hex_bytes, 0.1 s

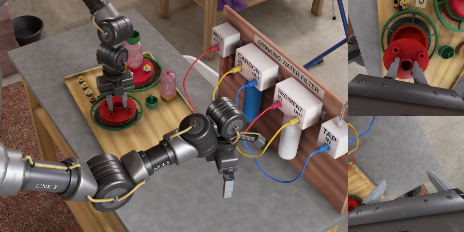R 119 1150 953, 0 100 0, 18 0 -98, 110. L -185 1295 1368, 0 100 0, 94 0 34, 34. Camera 1388, 0 70 71, 100 0 0

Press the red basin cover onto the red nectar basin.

8008008008008008000008738158068017FD7A8FFE
